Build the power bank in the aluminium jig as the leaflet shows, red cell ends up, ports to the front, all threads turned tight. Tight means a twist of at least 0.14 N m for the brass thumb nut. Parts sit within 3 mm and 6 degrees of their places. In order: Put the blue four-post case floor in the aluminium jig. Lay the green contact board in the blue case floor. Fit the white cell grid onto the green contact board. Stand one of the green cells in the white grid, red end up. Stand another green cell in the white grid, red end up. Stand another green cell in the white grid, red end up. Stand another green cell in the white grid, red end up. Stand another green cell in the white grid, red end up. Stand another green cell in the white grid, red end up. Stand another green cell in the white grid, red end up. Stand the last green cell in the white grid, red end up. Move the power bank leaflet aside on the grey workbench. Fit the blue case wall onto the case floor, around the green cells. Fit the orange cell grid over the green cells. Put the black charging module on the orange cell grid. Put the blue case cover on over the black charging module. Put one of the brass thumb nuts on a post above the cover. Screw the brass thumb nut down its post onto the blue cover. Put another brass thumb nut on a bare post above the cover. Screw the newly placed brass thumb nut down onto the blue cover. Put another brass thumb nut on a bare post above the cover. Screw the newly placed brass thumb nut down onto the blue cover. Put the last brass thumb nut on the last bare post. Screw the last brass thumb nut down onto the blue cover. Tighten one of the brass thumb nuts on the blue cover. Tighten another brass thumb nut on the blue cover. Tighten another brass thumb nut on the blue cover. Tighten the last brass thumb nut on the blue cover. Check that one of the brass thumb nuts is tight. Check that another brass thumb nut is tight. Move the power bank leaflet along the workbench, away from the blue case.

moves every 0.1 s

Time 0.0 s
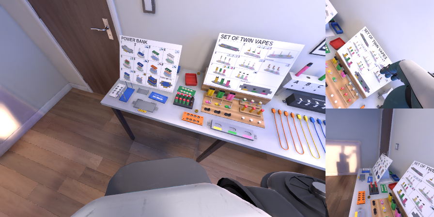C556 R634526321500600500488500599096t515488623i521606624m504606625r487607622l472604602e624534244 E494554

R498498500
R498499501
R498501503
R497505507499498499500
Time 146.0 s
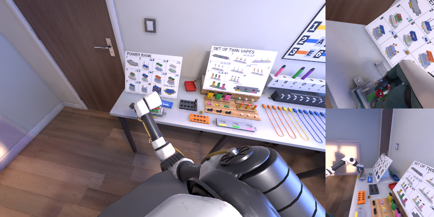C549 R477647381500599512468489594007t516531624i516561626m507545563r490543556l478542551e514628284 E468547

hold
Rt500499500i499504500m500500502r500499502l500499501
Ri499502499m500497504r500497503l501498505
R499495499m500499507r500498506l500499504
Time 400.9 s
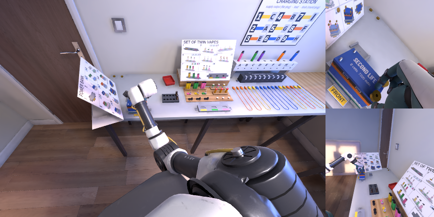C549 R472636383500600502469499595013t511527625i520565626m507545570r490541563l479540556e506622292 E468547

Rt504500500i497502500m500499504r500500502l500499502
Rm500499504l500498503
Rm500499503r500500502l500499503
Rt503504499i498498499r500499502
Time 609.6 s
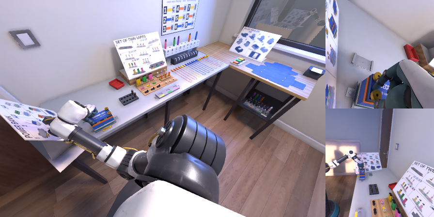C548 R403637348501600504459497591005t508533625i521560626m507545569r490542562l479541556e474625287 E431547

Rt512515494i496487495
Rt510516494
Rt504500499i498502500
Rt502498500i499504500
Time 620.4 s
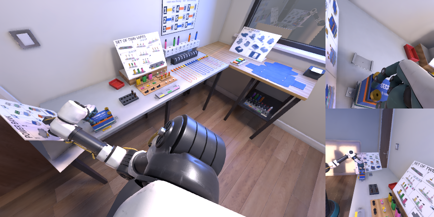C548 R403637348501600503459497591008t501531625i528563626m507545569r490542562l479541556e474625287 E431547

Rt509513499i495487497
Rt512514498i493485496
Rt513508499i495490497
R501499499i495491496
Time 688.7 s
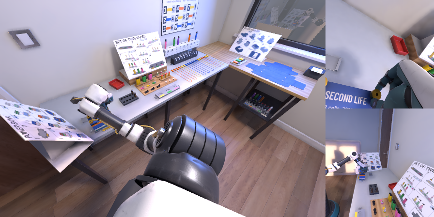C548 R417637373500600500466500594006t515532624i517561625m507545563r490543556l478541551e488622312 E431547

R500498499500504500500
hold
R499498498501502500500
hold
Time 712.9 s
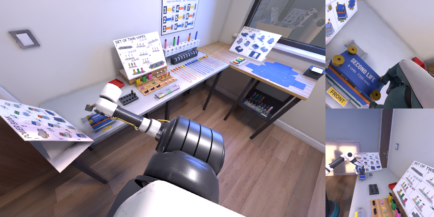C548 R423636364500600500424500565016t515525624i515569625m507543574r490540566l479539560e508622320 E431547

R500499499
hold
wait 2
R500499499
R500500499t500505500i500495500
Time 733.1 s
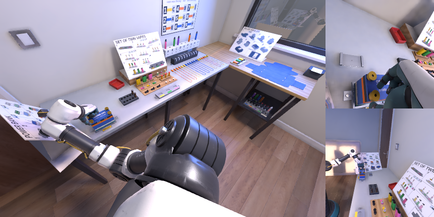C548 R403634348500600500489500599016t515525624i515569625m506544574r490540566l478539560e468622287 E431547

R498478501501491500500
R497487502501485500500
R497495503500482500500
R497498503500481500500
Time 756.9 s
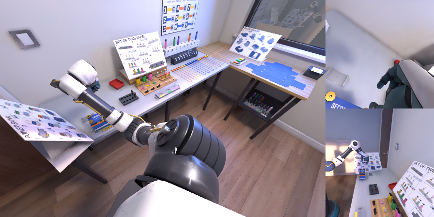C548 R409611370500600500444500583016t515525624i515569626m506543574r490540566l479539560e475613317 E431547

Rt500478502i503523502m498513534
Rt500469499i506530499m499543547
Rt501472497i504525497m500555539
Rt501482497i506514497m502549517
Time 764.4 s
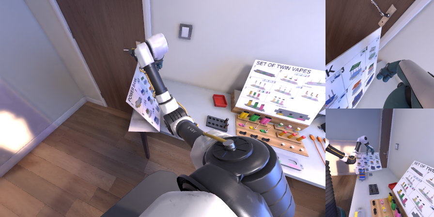C549 R487593397500600499484501599065t515508624i524585626m506590625r490540566l479539560e515604324 E461547

R489470502499483498500i500489500m500488500
R487484502498481498500t500504500i500495500m500489500
R487492502498482498500t500502500i500497500m500495500
R487496502499482499500t500498500i500499500m499500500
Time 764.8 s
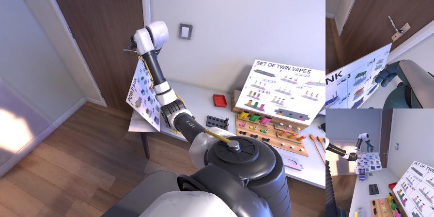C549 R482588398504600497459504591047t515515624i524577625m506578625r490540566l479539560e512597329 E461547

R487497502499481499500t501508499i499495499m500498499r500500499l500500499
R487498502499481499500t500502500i500499500m500498500r500500501l499500500
R487498502499482498500t500508499i500496499m500495499r500500499l500500499
R487499501498482498500t500498500i500502500m500499500r500500501l500500501
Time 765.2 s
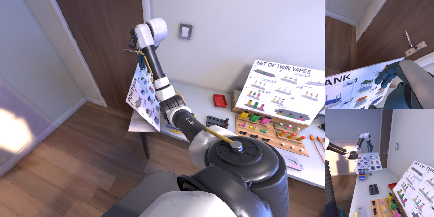C549 R476588400507600497436507577039t515521624i524574625m506576625r490540565l478539559e511593331 E461547

R487498501498482498500
R487498502499482499500m500501501
R487498502499481499500
R487498501499481499500
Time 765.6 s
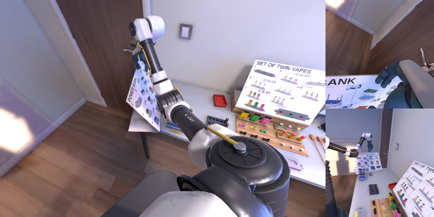C549 R471588401511599496418511557044t515518624i523576625m506577625r490540566l479539560e508587333 E461547

R487498501499482498500
R487498502499482498500
R487498502498481498500
R487498502498481499500
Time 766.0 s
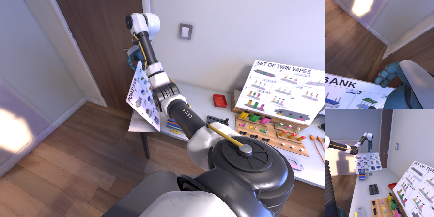C549 R466588402514599497407514532044t515518624i523576625m506576625r490540566l479539560e504579335 E461547

R487498501499482499500
R488498502499482498500
R488499501499482498500
R490502500499486499500
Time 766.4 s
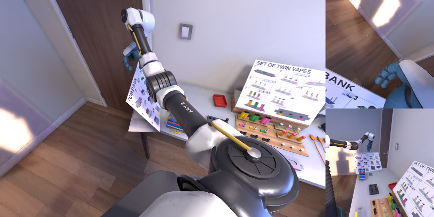C549 R461588404517599499402517507044t515518624i523576625m506576625r490540566l479539560e499568336 E461547

R493506500500490499500
R497505499
hold
hold
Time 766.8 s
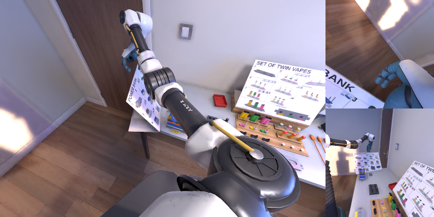C549 R460590404518598500402518501044t515518624i523576625m506576625r490540566l479539560e497564336 E461547

hold
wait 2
R501498497
hold
hold
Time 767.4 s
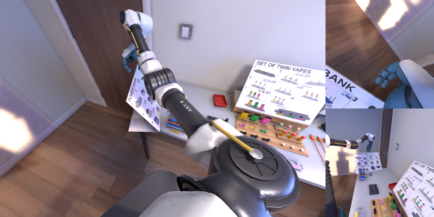C549 R460590404518598500402518502044t515518624i523576625m506576625r490540566l479539560e497565336 E461547

hold
R502505499
R504511500500500501500
R505515499
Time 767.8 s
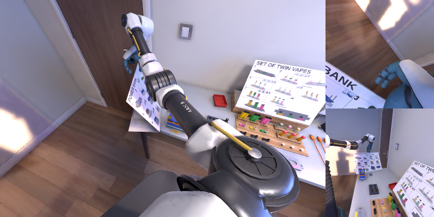C549 R461593404517598500402517502044t515518624i523576625m506576625r490540566l479539560e498567336 E461547

R505514499
R503514498
R502512498
R501507497
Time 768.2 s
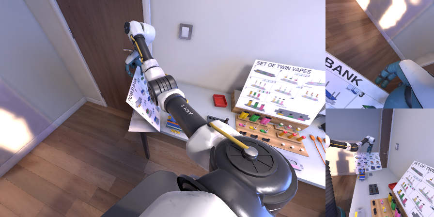C549 R462600404517599500401517502044t515518624i523576625m506576625r490540566l479539560e500572336 E461547

hold
hold
Rt500505501i500496501m500495500
hold
Rt500505500i500496500m500495500
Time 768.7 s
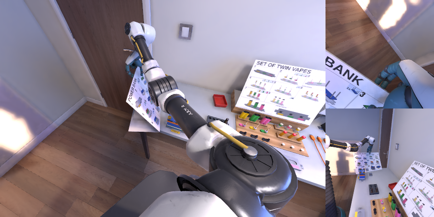C549 R462600404517599500401517502038t515521625i523574626m506573625r490540566l479539560e500572335 E461547

Rt500505500i500494500m500495500
Rt500505500i500494500m500495500
Rm500495500
Rt500505500i500494500m500495500
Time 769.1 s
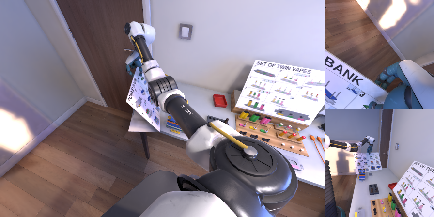C549 R462600404517599500401517502026t515526625i523567626m506567625r490540566l479539560e500572335 E461547

Rt500505500i500494500m500495500
Rt499505500i500494500m500495500
Rt499505500i500494500m500495500
Rt500505500i500494500m500494500
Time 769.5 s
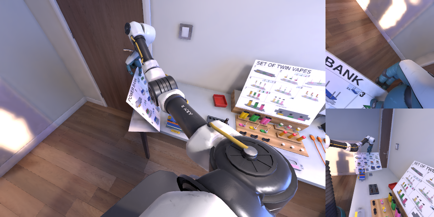C549 R462600404517599500401517502015t515531625i523561626m506562626r490540566l479539560e500572335 E461547

Rt500506500i500494500m500494500
Rt500506500i500493500m500494500
Rt500501499i500494499m500494499
Rt500503499i500498499m500499499
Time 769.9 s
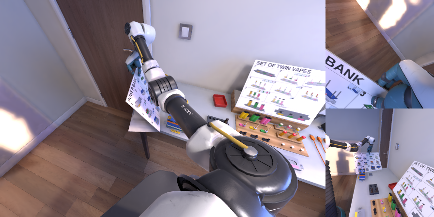C549 R462600404517599500401517502002t515536625i524553626m506554626r490540566l479539560e500572335 E461547

R500499498t501509497i499497498m500498498r500500499l500500499
Rt502516495i499496498m500496497r500500497l501500497
Rt502518493i498493497m500494497
Rm499493497r500500497l501501497
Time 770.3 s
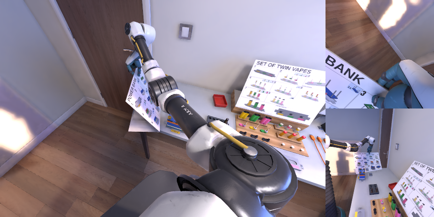C549 R462600404517599500401517502000t515539624i524553625m506553624r490540565l479539558e500573335 E461547

Rt502516494i498492497r500500497l501500497
R504496498500500502500t502515495r500500497
R513492498500500505500m500493496r500500497l500500498
R521488498500500508500r500500497l500500498
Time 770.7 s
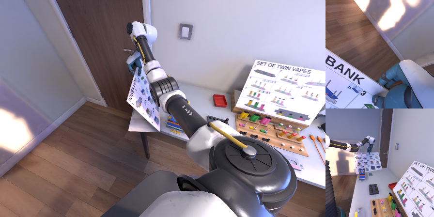C549 R464599404514599500401514501000t515539624i523553625m506553625r491540561l479539555e503574336 E461547

R525487498500500509500
R525488498500500509500m499492496r500501498l500501498
R525489498500501509500
R524489498500500509500
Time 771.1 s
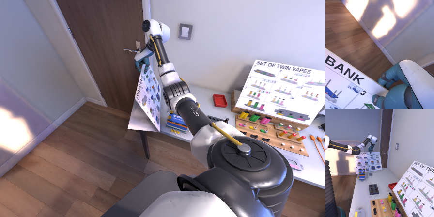C549 R474595404501600500400501502000t515539624i523553625m506553625r491540558l479540552e516580338 E461547

R523486498500500509500r499501499l500501499
R518480498500500507500
R509471497500500504500
R502467497500500502500r500501499l500501499
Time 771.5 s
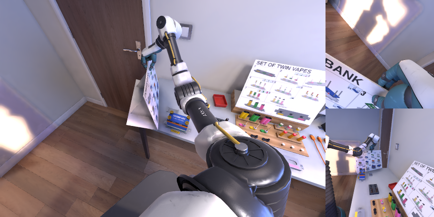C549 R480588404492600500400492502000t515539624i523552625m506553624r490541557l478541551e525580339 E461547

R499467498
R500475498
Rt501515494r500501499
R501495498
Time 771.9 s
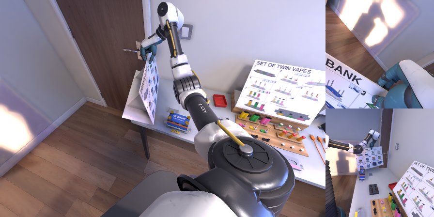C549 R481579404491600500400491502000t515539624i523553625m506552624r490542556l478542551e523575341 E461547

hold
hold
hold
hold
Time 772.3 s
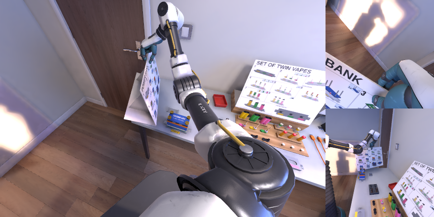C549 R481579404491600500400491502000t515539624i523553625m506552624r490543556l478542551e523574341 E461547

hold
hold
R500497498500501500500
R501498498500502500500
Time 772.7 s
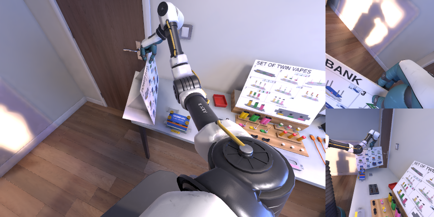C549 R481579404491600500400491502000t515539624i523553625m506552624r490543556l478542551e523575341 E461547

R501498498500503500500
R502498498500504500500
R503497498500505500500
R504497498500507500500
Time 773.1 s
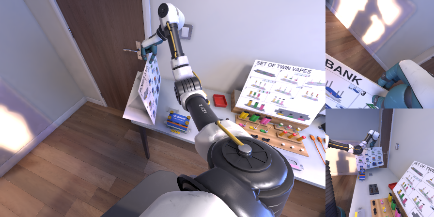C549 R481579404491600500401491507000t515539624i523553625m506552624r490543556l478542551e525576340 E461547

R505497498500508500500
R506498498500508500500
R506498498500509500500
R507498498500510500500
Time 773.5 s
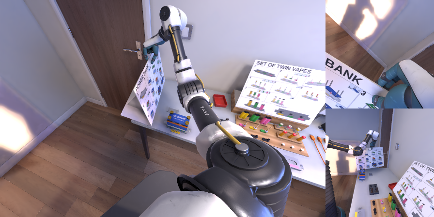C549 R484579404491600501402491519000t515539624i523553625m506552624r490543556l478542551e528580340 E461547

R508497499500511500500
R509497499500512500500
R509497498500512500500
R511498498500513500500
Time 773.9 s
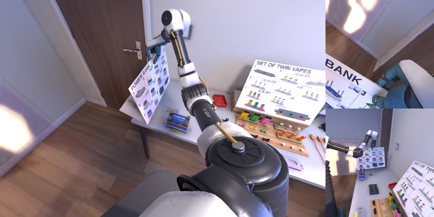C549 R487579404492600503406491533000t515539624i523553625m506552624r490543556l478542551e533583338 E461547

R512498499500514500500
R512497499500515500500
R513497499500515500500
R513498499500515500500
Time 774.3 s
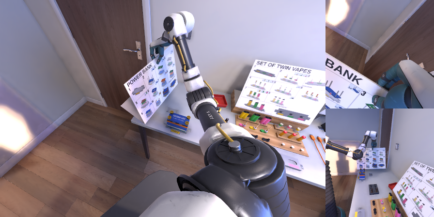C549 R492579405493600504416492554000t515539624i523553625m506552624r490543556l478542551e539586337 E461547

R514498500500516500500
R514498499500516500500
R516497499501517500500
R516497499501517500500
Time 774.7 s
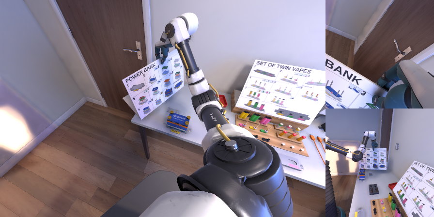C549 R498579405494600506431491572000t515539624i523553625m506552624r490543556l478542551e545588335 E461547

R516498499500517500500
R516498500500517500500
R517497500500517500500
R517498500500517500500
